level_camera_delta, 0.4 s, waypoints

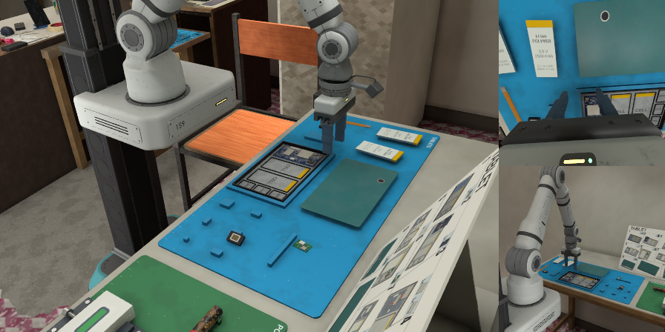R 157 524 921, 0 100 0, -55 0 -84, 53. Base. Camera 568, -3 53 85, 100 6 0

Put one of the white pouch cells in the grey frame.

R654504570501497499500 B500500500
